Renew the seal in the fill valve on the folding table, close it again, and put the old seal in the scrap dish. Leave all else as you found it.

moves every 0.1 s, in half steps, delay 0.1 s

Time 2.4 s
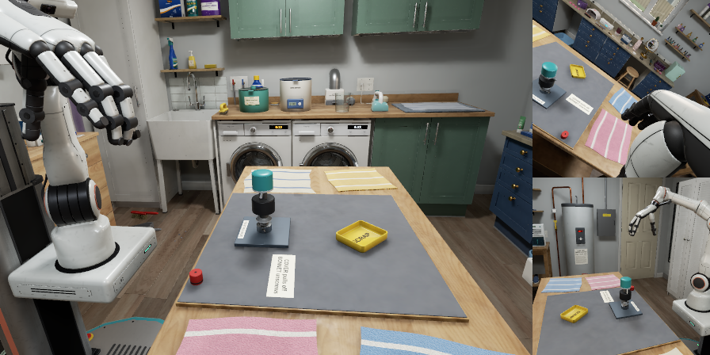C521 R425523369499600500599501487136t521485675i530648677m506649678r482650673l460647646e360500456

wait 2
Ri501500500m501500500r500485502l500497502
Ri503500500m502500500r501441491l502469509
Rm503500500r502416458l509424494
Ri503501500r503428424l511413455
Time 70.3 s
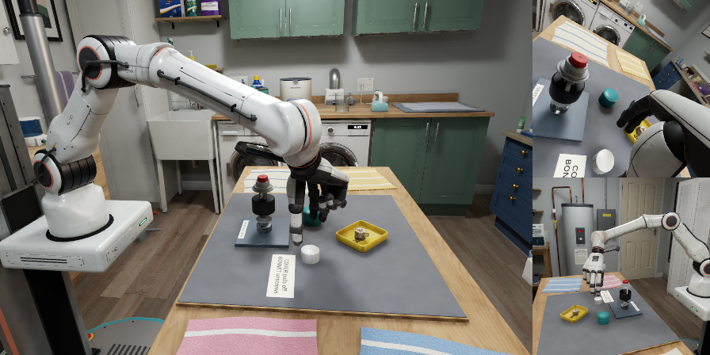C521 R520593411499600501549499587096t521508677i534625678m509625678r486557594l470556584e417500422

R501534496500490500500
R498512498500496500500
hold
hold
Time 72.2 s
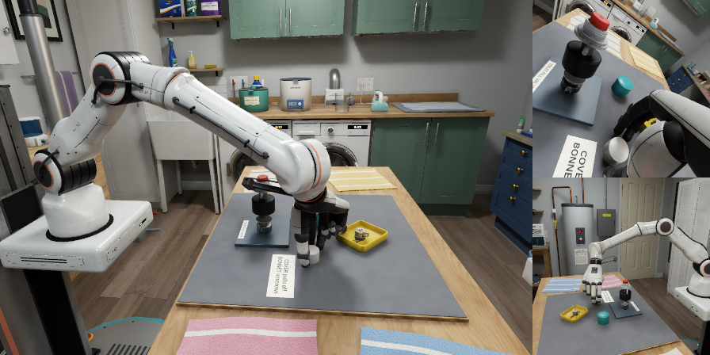C521 R520608410500600500542500591053t521528677i534603678m509602678r486557594l470556584e424508419

R498498500t500510500i500487500m500488500
Rt500510500i500487500m500488500
R498496500500498500500t500500499i500499500m500501500
R498488500500496500500t501512497i499496498m500497498r499500498l500500498
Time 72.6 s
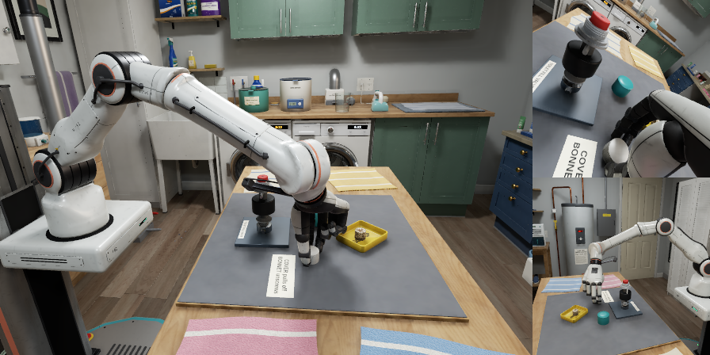C521 R521607410500600500542500591035t521533678i534590679m509590679r486557594l470556584e424508419

R498472500500494500500t502525493i498492496m499493495r500500496l500500496
R498444500500490500500t503531491i498485495m499487494r500500496l501500496
R498422500500484500500r500500496l501501496
R497406505500480500500t503530492i498483495m500485495r500500496l501501496
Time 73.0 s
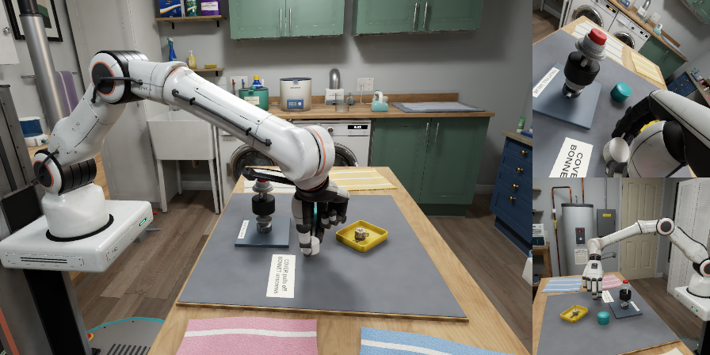C521 R520601410500600500538500593034t521537676i534592678m509592677r486557590l470556581e423507419

R493402507500478500500i497483495r500500496
R485402517500476502500r500501496l500501497
R475406529500476502500t503530491r500501496l500501497
R463418543500476502500
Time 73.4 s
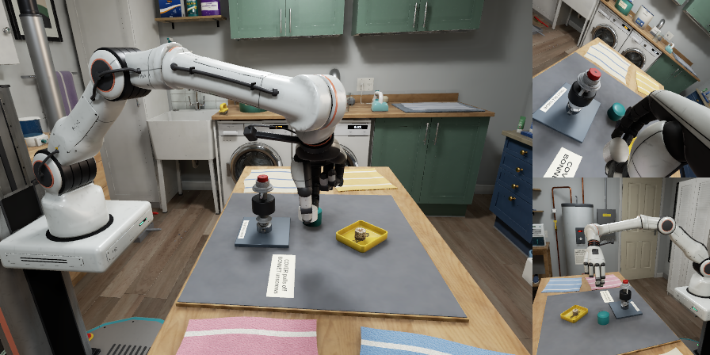C521 R518578413501600500520500598033t521536676i534591678m509591678r486557585l470557576e423506421

R451428554500476502500t503531491r499501497l500501497
R444442561500476502500
R439452568500478502500r499502498l500501498
R438460570501478504500
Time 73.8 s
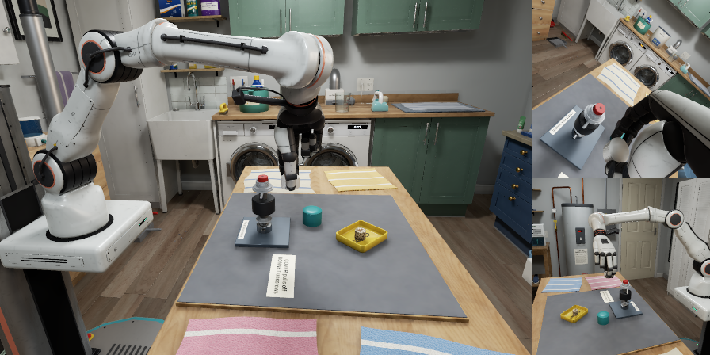C521 R508564425502600500502500600033t521536676i534591678m509591678r486558581l469558573e416497427

R438466570501476504500
R445486563501476504500r500502499l500501499
R453504553501478504500
R469518532501482504500
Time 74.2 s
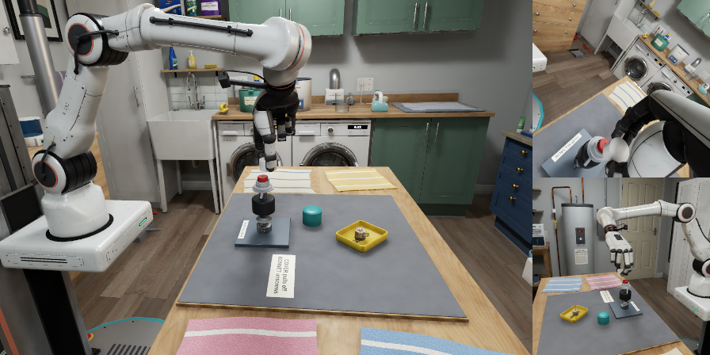C521 R495560439501600499485501599033t521536676i534591678m509591678r486560580l469559572e407489435

R484520513502488502500
R494514503
hold
hold
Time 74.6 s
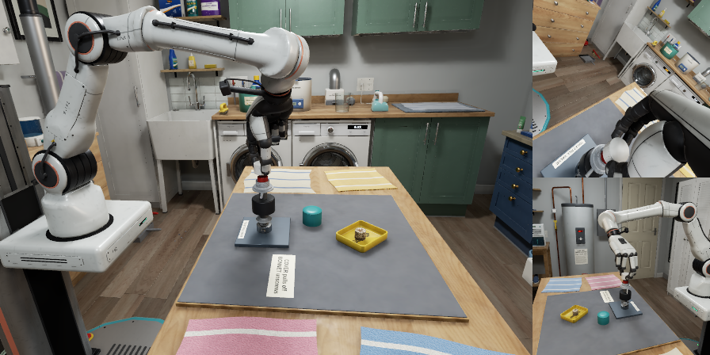C521 R493563442501600500477500597033t521536676i534591678m509591678r486561580l469560572e406488437

hold
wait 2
R498502498
R498508498
R498516500
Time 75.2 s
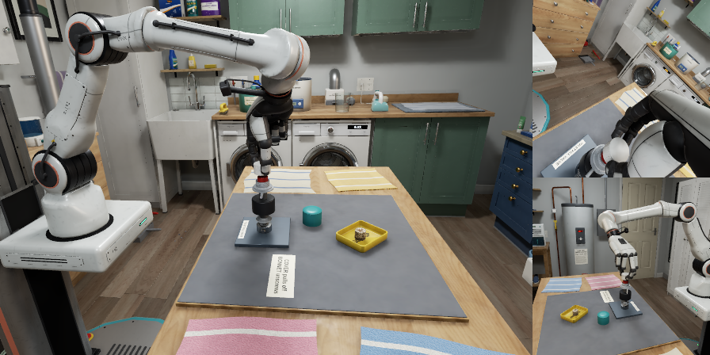C521 R493564442500600500477500597033t521536676i534591678m509591678r486561580l469560572e406488437

R498520500
R496520501
R498516498500500500500
R498512498
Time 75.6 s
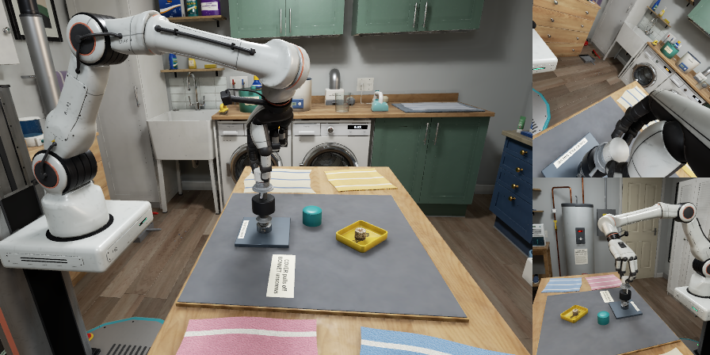C521 R493568442500600500478500597033t521536676i534591678m509591678r486561580l469560572e407489437

R498508498500502500500
R498502498500512500500
R498500498500524500500t504530491m499485494
R498500498500544500500
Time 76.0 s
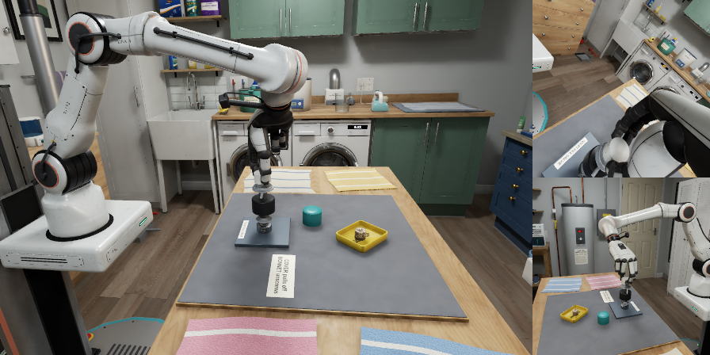C521 R493569442500600500484500599033t521536676i534591678m509591678r486561580l469560572e407488437

R498500498500564500500
R497500496498580498500
R497500496498588498500
R497500496500588498500
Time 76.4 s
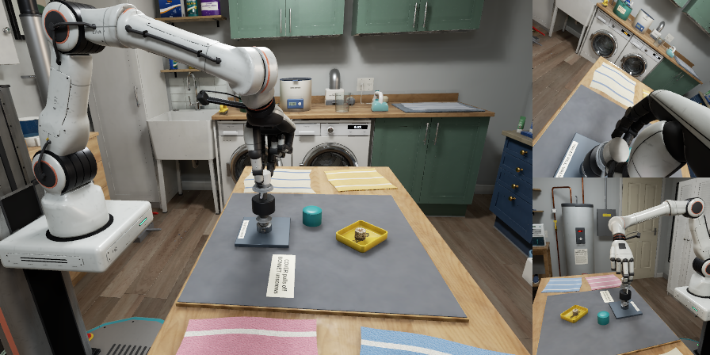C521 R493570442499600500534501594033t521537676i534591678m509591678r486561580l469560572e395482439

R495500497500586498500
R495500497497578496500
R495500497497572496500
R495500497498564498500
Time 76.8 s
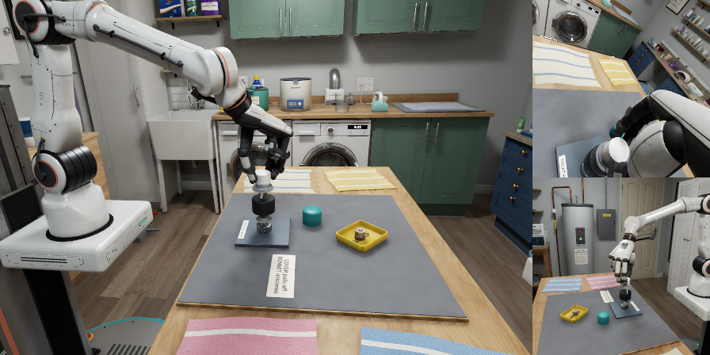C521 R493570442499600501582500557033t522537676i534591678m509591677r486561580l469560572e377477445

R495500497498556498500
R493500497498550498500
R493500497498546500500
R496500499498540500500
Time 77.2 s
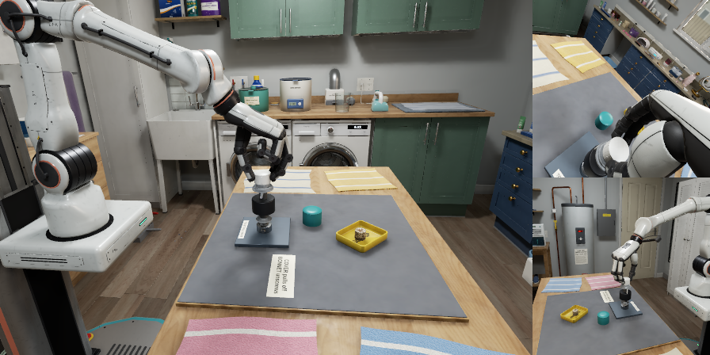C521 R493570441500600501598500518033t522537676i534592678m509591678r486561580l469560572e366475449

R494502499498538500500
R494502499498538500500
R494502499498538502500
R494502499498538502500
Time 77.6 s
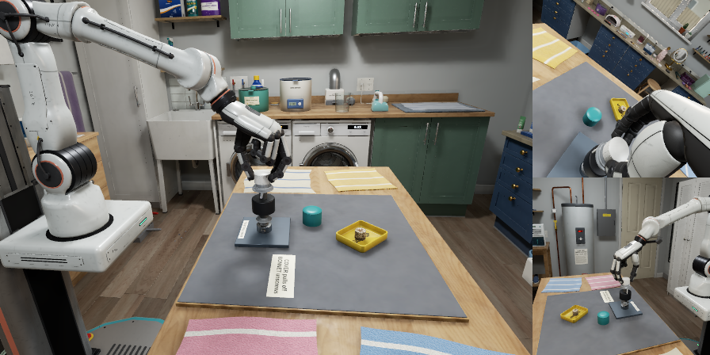C521 R493570441501600501599499488033t522537676i534592678m509591678r486561580l469560572e361475450

R494502499498540502500
R494502499499546504500
R494504501499552504500
R494504501498562502500
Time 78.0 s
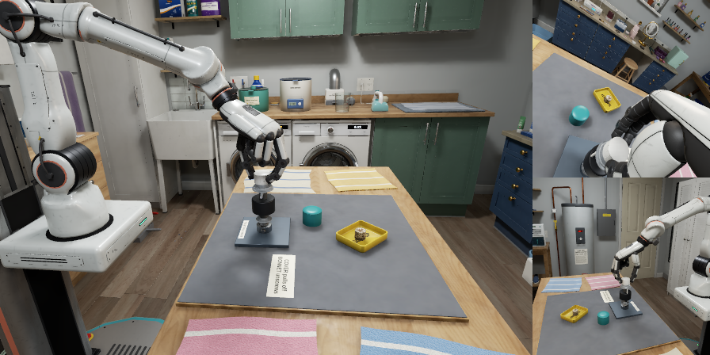C521 R493570441501600501592500461033t523537676i534592678m509591678r486561580l469560572e362475450

R492504499498570502500
R494504499499578504500
R494504501499588504500
R494504501499592504500
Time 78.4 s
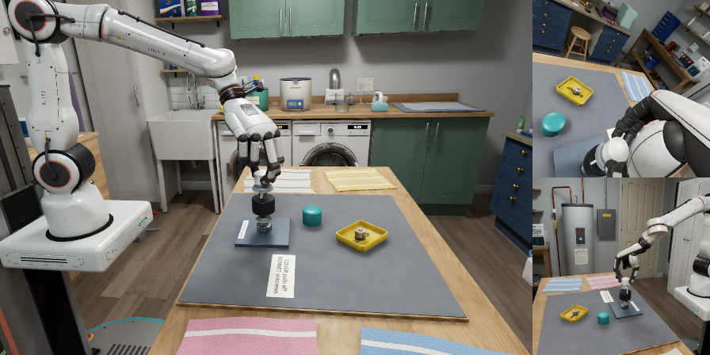C521 R493569441502600500554500416033t523537676i534592678m509591677r486561580l469560572e370476451

R494504501499594506500
R494504501501592506500t501530491
R494504501501592504500
R496504501501594504500
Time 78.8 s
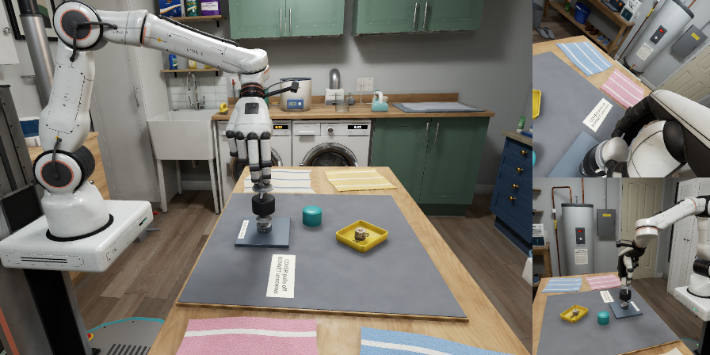C521 R493569441502600500495500400033t523536676i534592678m509590677r486561580l469560572e390480455

R496504501501592504500
R496504501503574504500
R496504501503552504500
R496504501502530502500
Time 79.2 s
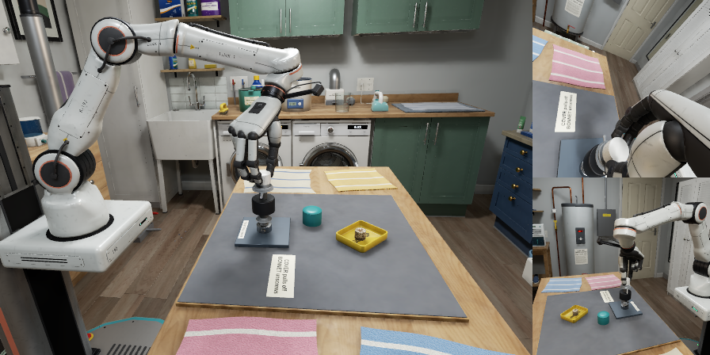C521 R493570441501600499432500427033t523536676i534591678m509590677r486561580l469560572e409489456

hold
hold
R496502501t500526493i498486496m499489496
R496500501500498502500t500511498i499494499m500495499
R496500501500490502500t500499500i500501500m501500500
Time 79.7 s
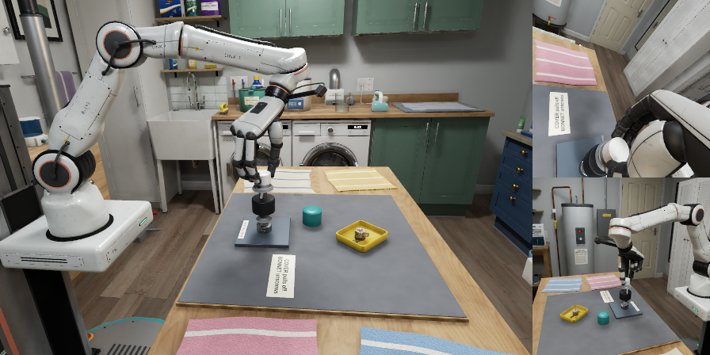C521 R493570441501600500426500433033t522536676i534591678m509590677r486561580l469560572e412491455

R496500501502480500500t500499500m500501500
R496500501502458500500t500499500i500502500m500502500
R496500499500436500500t499499500i500502500m500503500
R498498498500420498500t499496500i500505500m500505500r500500501l500500501
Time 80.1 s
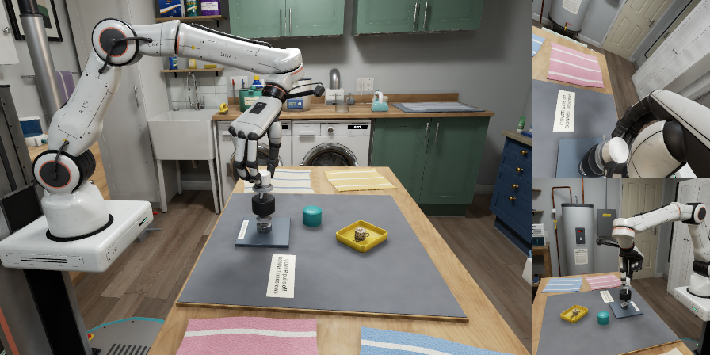C521 R493570441500600500438500421038t523533677i534593678m509592678r486561580l469560572e409489456

R498496498502410498500t499493500i499511500m500510500r500498506l500499502
R498496498502408498500t499495500i499509500r500498505l501497507
R498496498499406496500t499499500i500505500r500498509l502495507
R498494498499408496500t500502500m500502500l501498507
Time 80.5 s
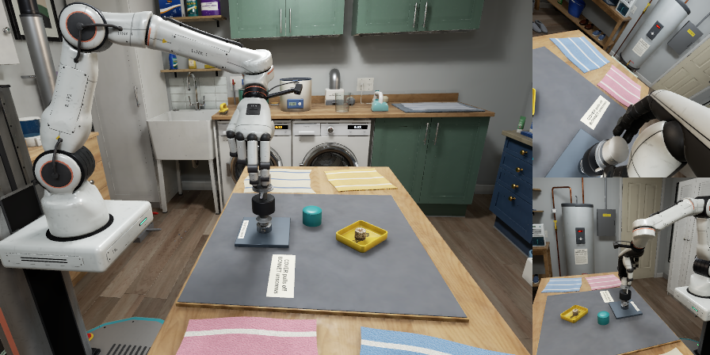C521 R493570441499600501499501400053t522528677i533603679m509601678r486559584l468558575e390480455

R498494498502408498500r500499507l500500504
R498496500501408496500r500499504l500501504
R498496498501412496500
R498494498501426496500r500500501
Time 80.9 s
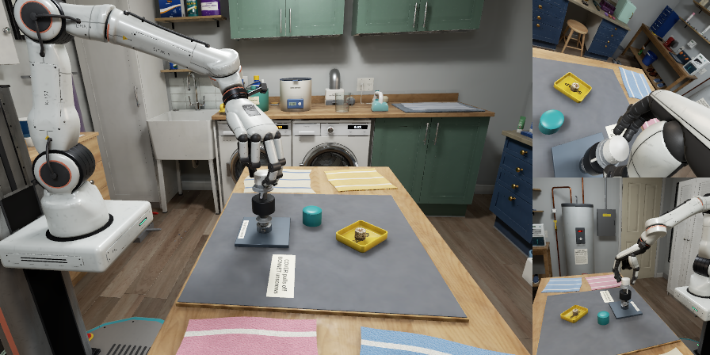C521 R493570441498600500565501424052t522529677i534604679m509603678r486557592l469556582e371476451

R500494498501438496500r500500501l501499501
R500496498501446496500
R501494496502454498500
R499496496502458498500
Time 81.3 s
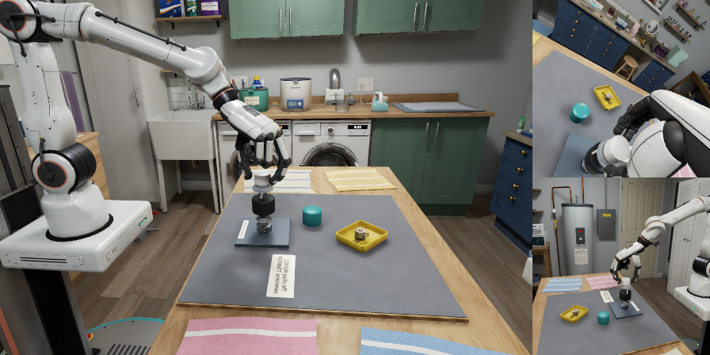C521 R493570442499600499594501465052t522530677i534604679m509603678r486557594l470555584e362475450

R499496496502462498500
R499496496502464498500
R502496498502462498500
R500500498502462500500
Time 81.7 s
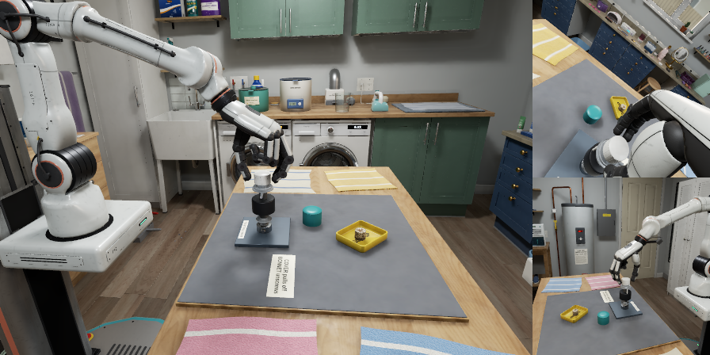C521 R493570441499600499600501492052t522530677i534604679m509603678r486557594l470555584e362475450

R500500498502460500500
R500498500502456500500
R500496500502452500500
R500498498502446500500
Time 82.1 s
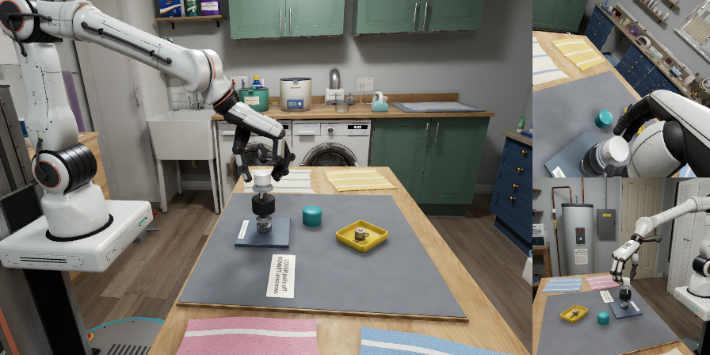C521 R493570441500600499597500522052t522530677i534604679m509603678r486557594l470555584e366475449

R500498500504442499500
R500498500502434502500
R500500500502424502500
R500500500502418502500
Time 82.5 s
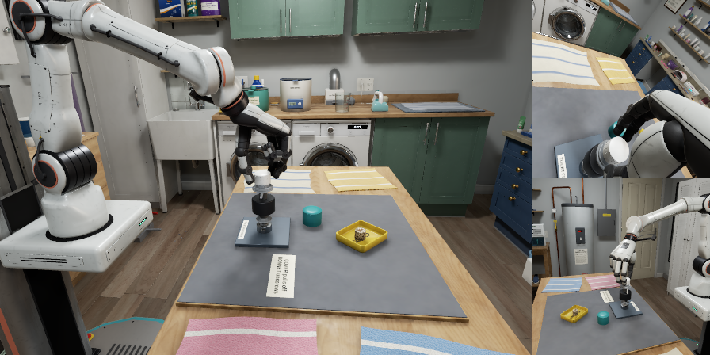C521 R493570442500600499575501566052t522530677i534604679m509603678r486557594l470555584e377477445

R498500500502412502500
R498500500502410502500
R498500500501412504500
R498500500501428504500
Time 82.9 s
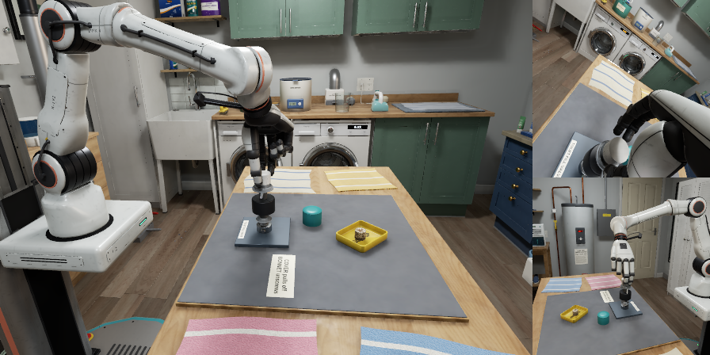C521 R493570442502600499519500598052t522530677i534604679m509603678r486557594l470555584e395482439

R498500500501450504500
R498498500501474504500
R498498500501490504500
hold
